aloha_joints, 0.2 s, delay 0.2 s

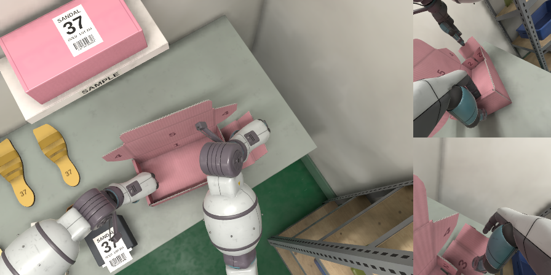R joints 21 18 20 106 -22 -103 59, 561 -608 168, 12 -4 -99, 2 -100 4, 43, tips 22 17 153, 22 108 155, 9 54 92. L joints 69 10 -91 82 63 -40 -17, 603 -268 50, 21 -3 -98, -4 100 -4, 0, tips 19 -44 152, 25 -68 152, 9 -57 76. Torso joints 569. Base. Camera 392 -375 1245, 21 -12 -97, -49 -87 0
[1.202, 0.178, -1.593, 1.425, 1.092, -0.693, -0.295, 0.00, 0.019, -0.044, 0.152, 0.025, -0.068, 0.152, 0.009, -0.057, 0.076, 0.374, 0.318, 0.345, 1.850, -0.388, -1.798, 1.037, 0.36, 0.022, 0.017, 0.153, 0.022, 0.108, 0.155, 0.009, 0.054, 0.092, 0.569, 0.000, 0.000, 0.000]

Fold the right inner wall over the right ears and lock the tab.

[1.197, 0.177, -1.595, 1.414, 1.097, -0.687, -0.304, 0.00, 0.023, -0.056, 0.148, 0.026, -0.060, 0.149, 0.009, -0.056, 0.079, 0.465, 0.379, 0.560, 1.704, -0.135, -1.782, 0.895, 0.37, 0.021, 0.016, 0.154, 0.021, 0.106, 0.154, 0.009, 0.054, 0.093, 0.568, 0.000, 0.000, 0.000]
